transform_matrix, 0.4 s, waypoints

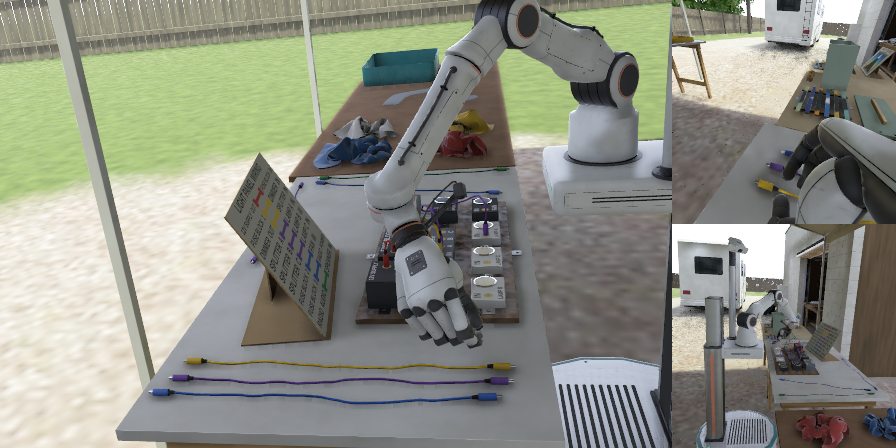R 343 598 50, -50 -1 -86, -1 100 0, 11, tips 24 44 154, 25 90 157, 9 62 105, -14 57 94, -31 55 84. Base. Camera 318 1668 687, 21 -91 -36, -98 -18 -11
matrix: -0.864 -0.011 -0.503 0.343 -0.008 1.000 -0.007 0.598 0.503 -0.002 -0.864 0.050; gripper: 0.011; thumb: 0.024 0.044 0.154; index: 0.025 0.090 0.157; middle: 0.009 0.062 0.105; ring: -0.014 0.057 0.094; little: -0.031 0.055 0.084
base: 0.000 0.000 0.000

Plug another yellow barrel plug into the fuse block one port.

matrix: -0.864 -0.012 -0.503 0.319 -0.009 1.000 -0.009 0.614 0.504 -0.003 -0.864 0.020; gripper: 0.004; thumb: 0.024 0.051 0.153; index: 0.025 0.083 0.154; middle: 0.009 0.062 0.103; ring: -0.014 0.057 0.091; little: -0.030 0.056 0.083
